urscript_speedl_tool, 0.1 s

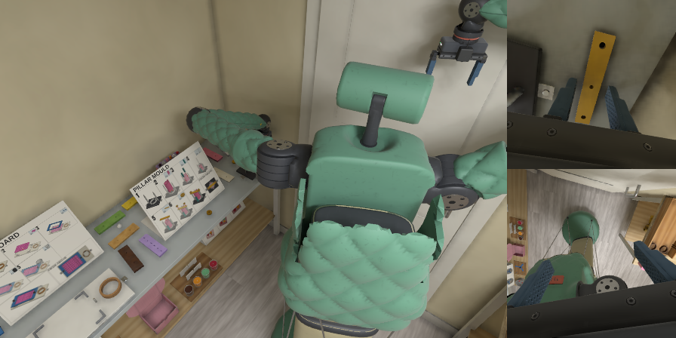R 570 507 900, 0 100 0, 98 0 -21, 110. L 5 1266 1492, -1 100 -1, 57 1 82, 40. Base. Camera 1289, -3 69 72, 100 4 0

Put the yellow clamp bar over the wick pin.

speedl(in_tool([0.000, 0.000, 0.000, 0.00, 0.00, 0.00]), a=5) # right
rq_move(0) # right
speedl(in_tool([-0.002, -0.006, 0.005, 0.00, 0.00, 0.00]), a=5) # left
rq_move(161) # left
set_base([0.000, 0.000, 0.00])
